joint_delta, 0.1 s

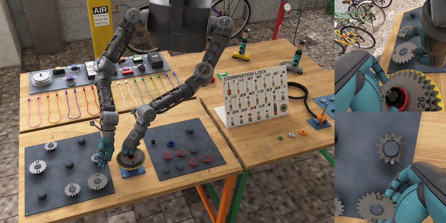R joints 49 26 -58 60 35 -53 -146, 745 -247 83, 94 0 -35, -35 0 -94, 40, tips 15 19 124, 24 74 125, 6 74 125, -10 40 66. L joints 68 -7 -82 38 55 -46 27, 679 -110 123, -4 -2 -100, -90 43 2, 29, tips 16 -16 107, 16 -77 107, 6 -43 71, -10 -40 63. Torso joints 459. Base. Camera 1690 255 1303, -74 -14 -65, -20 98 2

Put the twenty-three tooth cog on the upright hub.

R499501500503500499501501t500500500i500500500m500500500r500500499 L520562502614491450544499t500499499i500500500m500500503r500500503 T499 B500500500
